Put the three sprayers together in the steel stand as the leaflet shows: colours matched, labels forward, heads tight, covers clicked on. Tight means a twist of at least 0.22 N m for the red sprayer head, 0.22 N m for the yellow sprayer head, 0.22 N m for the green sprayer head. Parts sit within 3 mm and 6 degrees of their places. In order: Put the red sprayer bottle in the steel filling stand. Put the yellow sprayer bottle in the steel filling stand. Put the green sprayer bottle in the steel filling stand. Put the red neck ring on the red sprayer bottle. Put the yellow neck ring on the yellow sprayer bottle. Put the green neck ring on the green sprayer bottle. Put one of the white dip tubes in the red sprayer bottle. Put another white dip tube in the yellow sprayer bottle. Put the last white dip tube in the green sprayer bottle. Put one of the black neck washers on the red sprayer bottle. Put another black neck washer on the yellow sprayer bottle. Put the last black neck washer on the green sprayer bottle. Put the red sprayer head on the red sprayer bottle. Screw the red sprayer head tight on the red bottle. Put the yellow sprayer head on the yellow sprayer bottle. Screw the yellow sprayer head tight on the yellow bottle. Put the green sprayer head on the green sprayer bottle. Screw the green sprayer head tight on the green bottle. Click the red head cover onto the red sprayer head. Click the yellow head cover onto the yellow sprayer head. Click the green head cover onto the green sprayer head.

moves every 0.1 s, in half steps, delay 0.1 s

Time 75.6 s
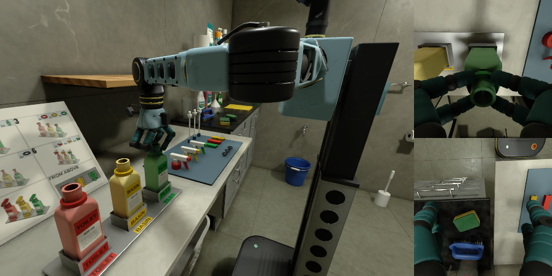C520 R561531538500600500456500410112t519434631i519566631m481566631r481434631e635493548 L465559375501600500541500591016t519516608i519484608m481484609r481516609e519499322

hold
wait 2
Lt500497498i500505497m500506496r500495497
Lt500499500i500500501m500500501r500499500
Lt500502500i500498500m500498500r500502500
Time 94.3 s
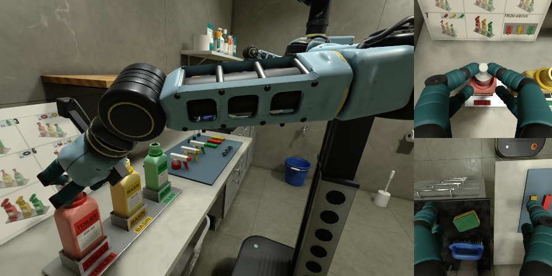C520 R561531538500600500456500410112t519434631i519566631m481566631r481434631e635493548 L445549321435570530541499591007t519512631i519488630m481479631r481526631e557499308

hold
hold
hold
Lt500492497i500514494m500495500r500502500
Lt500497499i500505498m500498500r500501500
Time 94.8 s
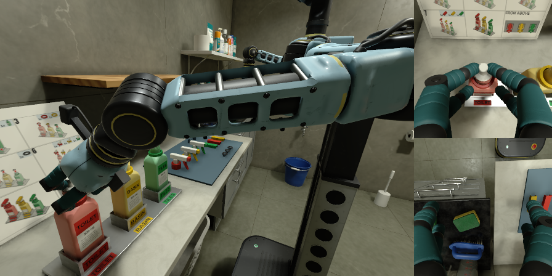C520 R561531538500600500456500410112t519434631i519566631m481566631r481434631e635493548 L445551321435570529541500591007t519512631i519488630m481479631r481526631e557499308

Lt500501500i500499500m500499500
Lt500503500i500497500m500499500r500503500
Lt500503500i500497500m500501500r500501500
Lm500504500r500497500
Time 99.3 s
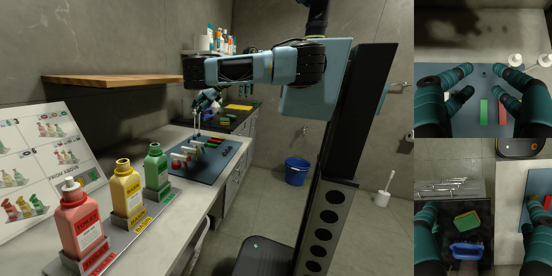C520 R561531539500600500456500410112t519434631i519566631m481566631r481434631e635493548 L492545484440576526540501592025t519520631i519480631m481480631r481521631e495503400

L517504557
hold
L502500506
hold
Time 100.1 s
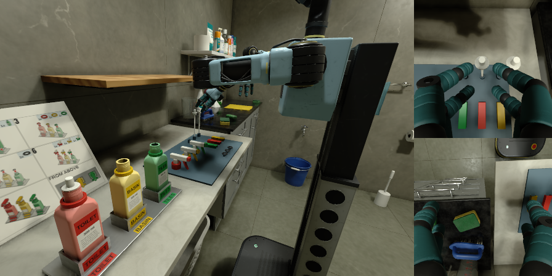C520 R561531539500600500456500410112t519434631i519566631m481566631r481434631e635493548 L496546497440576526541500591025t519520631i519480631m481480631r481521631e501503411

L498498494
hold
hold
hold
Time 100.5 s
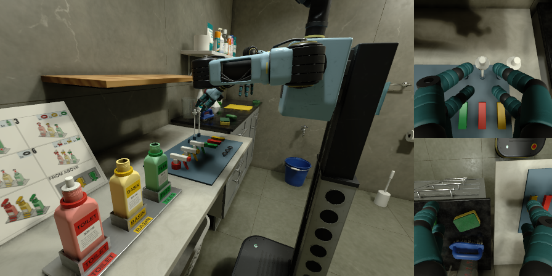C520 R561531539500600500456500410112t519434631i519566631m481566631r481434631e635493548 L496546497441576526541500591025t519520631i519480631m481480631r481521631e500503411

hold
L487518502
L475536506
L469548508
L475544506
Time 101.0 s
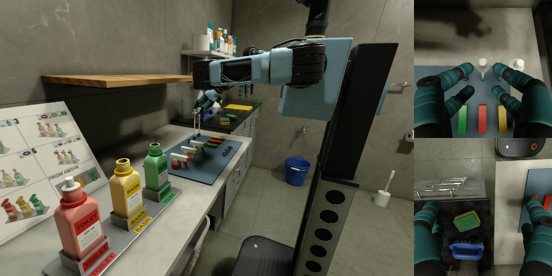C520 R561531539500600500456500410112t519434631i519566631m481566631r481434631e635493548 L493549497441576526541500591025t519520631i519480631m481480631r481521631e500504411

L485530503
hold
hold
hold
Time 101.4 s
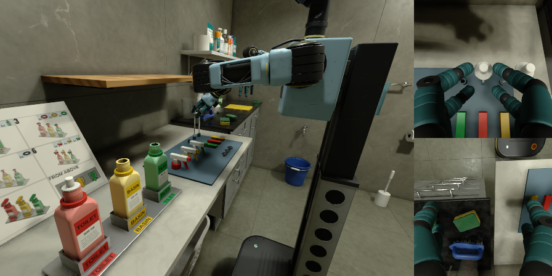C520 R561531539500600500456500410112t519434631i519566631m481566631r481434631e635493548 L491554498440576526541500591025t519520631i519480631m481480631r481521631e501506411

hold
Lt500496500i500504500m500504500r500495500
hold
Lt500496500i500504500r500495500
Lt500496500i500504500m500504500r500495500
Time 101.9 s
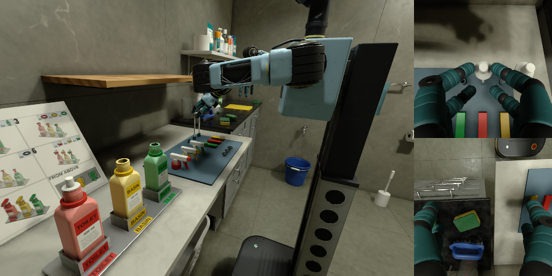C520 R561531539500600500456500410112t519434631i519566631m481566631r481434631e635493548 L491554498441576526541500591019t519517631i519482631m481483631r481517631e501507411

Lt500496500i500504500m500504500r500495500
Lt500496500i500504500r500495500
Lt500496500i500504500m500504500r500495500
Lt500496500i500504500m500504500r500495500
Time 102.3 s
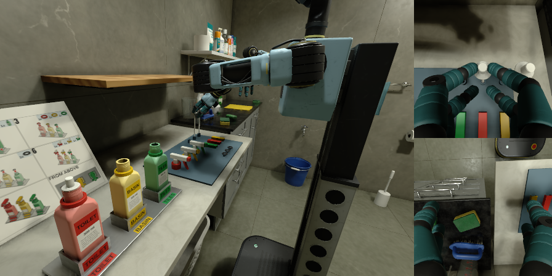C520 R561531539500600500456500410112t519434631i519566631m481566631r481434631e635493548 L491554498440576526541500591011t519513631i519486631m481487631r481512631e501507411

Lt500501500i500499500r500495500
Lm500504501r500495500
Lm500504501r500496500
Lm500504500r500497500
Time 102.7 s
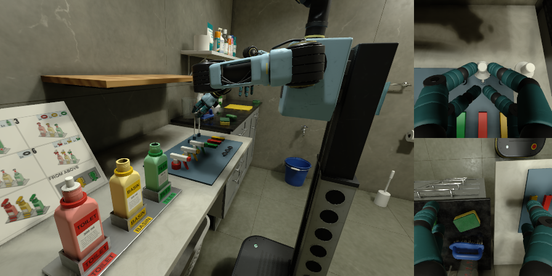C520 R561531539500600500456500410112t519434631i519566631m481566631r481434631e635493548 L491554498440576526541500591012t519513631i519485631m481491631r481506631e501507411

Lt500499500i500501500m500501500r500499500
Lt500494498i500509497m500508496r500492496
Lt500495500i500505500m500504499r500498499
Lt500499500i500502500m500503499r500497499
Lt500495498i500508497m500510496r500490496
Lt500490495i500516492m500517491r500483491
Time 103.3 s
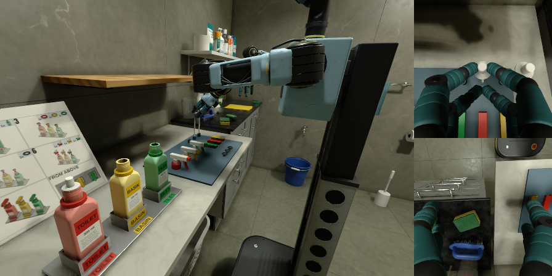C520 R561531539500600500456500410112t519434631i519566631m481566631r481434631e635493548 L491554498440576526541500591009t519512631i519486632m481492631r481506631e501507411

L500494497t500488494i500519490m500520489r500480489
L500472497t500488494i500519491m500520489r500480489
L501442494
L499410486
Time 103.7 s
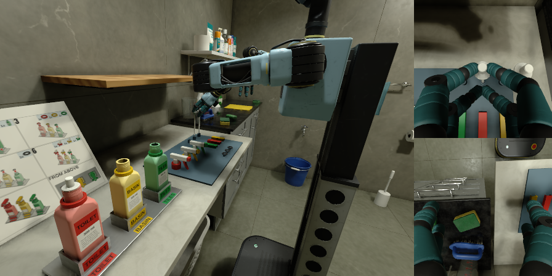C520 R561531539500600500456500410112t519434631i519566631m481566631r481434631e635493548 L491552499441576526541500591008t519511631i519487631m481493631r481504631e501506411

L498392470t500490496i500516493m500517492r500483492
L492402434t500491497i500514494m500515493r500485493
L487424401t500490496i500516493m500517491r500483491
L481446373t500488495i500518492m500519490r500482490
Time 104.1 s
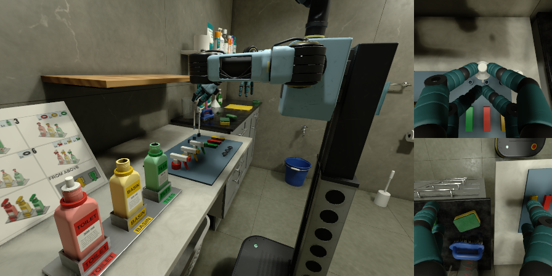C520 R561531539500600500456500410112t519434631i519566631m481566631r481434631e635493548 L490537493441576527541500591008t519511631i519487631m481493631r481504631e498499407

L478458362i500519491m500520489r500481489
L479462359
L480464358
L480462358
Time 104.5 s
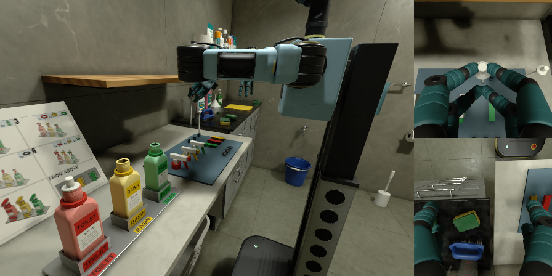C520 R561531539500600500456500410112t519434631i519566631m481566631r481434631e635493548 L487529472440575528541499591008t519511631i519487631m481493631r481504631e492496388

L480464358
L480464358
L478464358
L468464362
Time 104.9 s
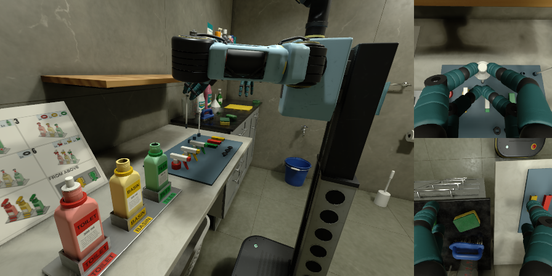C520 R561531539500600500456500410112t519434631i519566631m481566631r481434631e635494548 L483523449440575528541499591008t519511631i519487631m481493631r481504631e492495365

L459464366
L449466369
L443466371
L446464369
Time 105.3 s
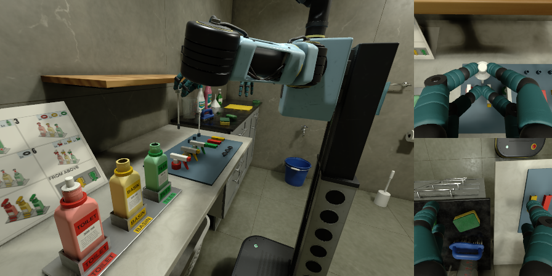C520 R561531539500600500456500410112t519434631i519566631m481566631r481434631e635494548 L477518428441576527541500591008t519511631i519487631m481493631r481504631e501494342

L456464366
L470464364
L483466361
L493470359t500492497i500513495m500515493r500486493
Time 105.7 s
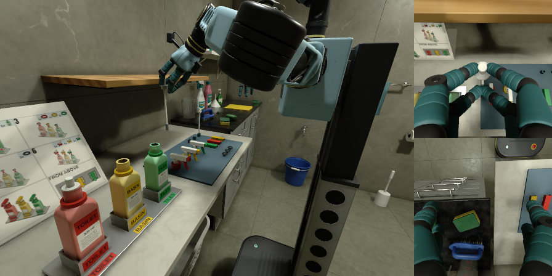C520 R561531538500600500456500410112t519434631i519566631m481566631r481434631e635493548 L469512407441576527541500591008t519511631i519488631m481493631r481504631e518493323

L500476358t500495498i500508497m500510496r500491496
L502484357t500493498i500510496m500512495r500489495
L497490361t500493497i500511495m500513494r500488494e624512466
L483496361t500492497i500512495m500514493r500487493e600514481
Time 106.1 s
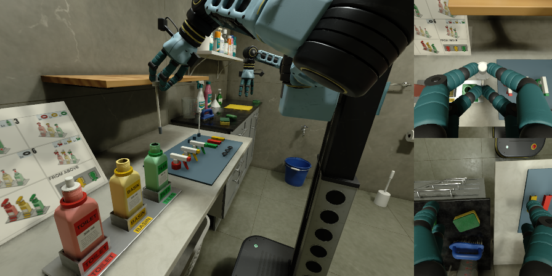C520 R561531538500600500456500410112t519434631i519566631m481566631r481434631e635493548 L469509384441576527541500591008t519511631i519487631m481493632r481504631e541492311

L467500363e572516490
L455500364i500514494m500515492r500486492
L452502369t500491496m500516492r500485492
L458500385t500490495i500516493m500518491r500483491
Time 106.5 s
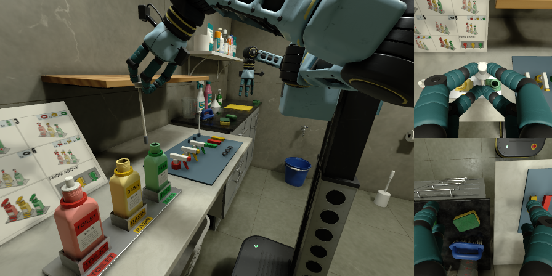C520 R561531538500600500456500410112t519434631i519566631m481566631r481434631e635493548 L463508362441576527541499591008t519511631i519487631m481493631r481504631e555495308

L466500406t500488495i500518492m500519490r500481490
L480500438t500488494i500519491m500520489r500481489
hold
hold
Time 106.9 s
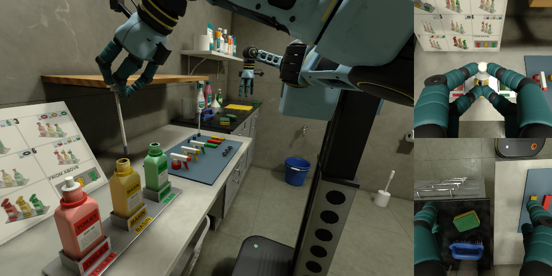C520 R561531538500600500456500410112t519434631i519566631m481566631r481434631e635493548 L458509347441576527541499591008t519511631i519487631m481493631r481504631e557495308

Lt500492497i500513495m500514493r500486493
L503498500498498501500t500495499i500508497m500510496r500491496
hold
Lt500495498
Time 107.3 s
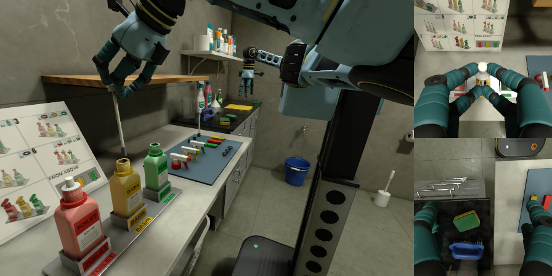C520 R561531538500600500456500410112t519434631i519566631m481566631r481434631e635493548 L457509347440576526541500591008t519511631i519487631m481493631r481504631e557495308

hold
Lm500497500r500503500
hold
Lr500503500
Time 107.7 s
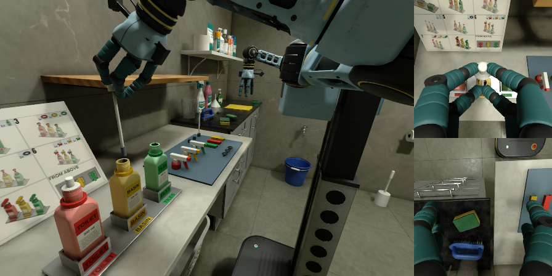C520 R561531538500600500456500410112t519434631i519566631m481566631r481434631e635493548 L457509347440576526540500592008t519511631i519487631m481492632r481506632e557495308

Lm500497500r500503500
Lm500497500r500503500
Lr500503500
Lm500497499r500503499
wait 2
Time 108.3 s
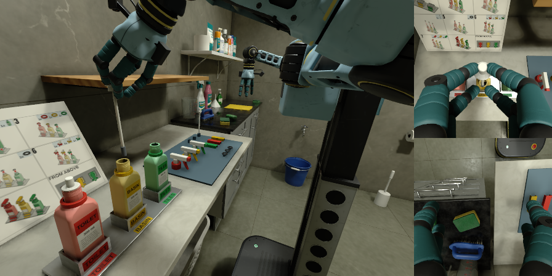C520 R561531538500600500456500410112t519434631i519566631m481566631r481434631e635493548 L457509347440576526540500592008t519511631i519487631m481487631r481511631e557495308

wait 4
L503498500
hold
hold
L502506503502500503500
L502512503503500508500
L502518503504500509500
